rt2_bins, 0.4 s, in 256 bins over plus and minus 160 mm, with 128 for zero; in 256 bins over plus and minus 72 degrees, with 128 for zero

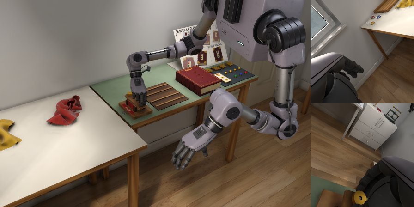R 334 -360 80, 0 0 -100, 3 100 0, 19, tips 15 28 124, 22 63 125, 5 61 125, -12 43 56, -28 40 51. L 370 290 272, 0 0 -100, -100 0 0, 96, tips 15 12 123, 26 -105 124, 5 -106 125, -16 -106 122, -40 -102 103. Base. Camera 796 1020 1039, -30 -78 -55, -94 34 4

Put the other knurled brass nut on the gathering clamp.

0 129 129 129 128 128 81 244 129 128 127 128 128 128 128 128 128 128 128 128 128 128 128 128 128 128 128 128 128 0 128 128 128 128 128 128 128 128 128 128 128 128 128 128 128 128 128 128
